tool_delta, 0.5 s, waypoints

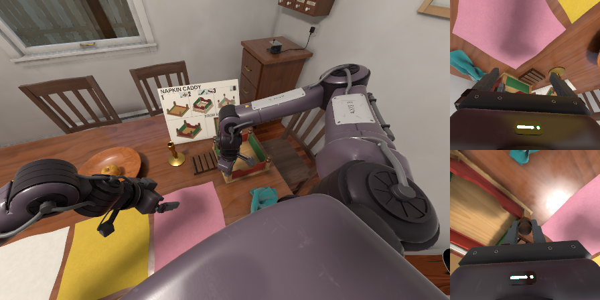R 17 580 332, 0 100 0, -45 0 -89, 27. L -207 486 188, 24 91 35, -83 0 56, 110. Base. Head -33 52. Camera 670, 0 79 61, 100 0 0

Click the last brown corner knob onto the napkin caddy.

R500500509500500500473 L500500500 B500500500
